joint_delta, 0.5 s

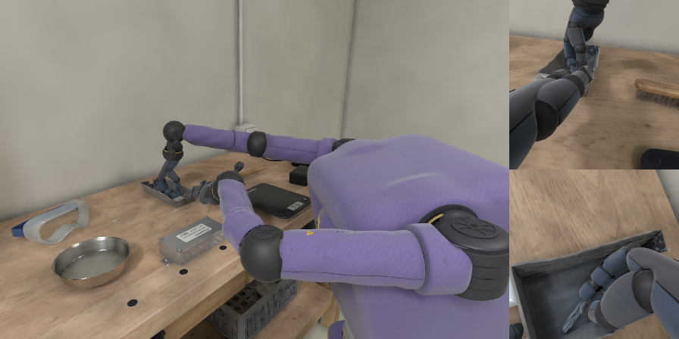R joints 103 37 -72 60 75 -97 35, 663 -325 899, -46 12 -88, 86 -20 -47, 0, tips 16 32 105, 26 48 106, 7 48 106. L joints 100 -6 -87 78 62 -42 89, 524 -251 903, -27 -64 -72, -93 36 3, 26, tips 51 -88 64, 26 -130 84, 7 -130 84. Torso joints 186. Camera 483 627 1321, -8 -94 -34, -100 8 1

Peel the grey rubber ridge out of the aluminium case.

R506483499447494507464503t500499501i500504501m500503501 L500498500495513497493498t500500500i500504504m500500501
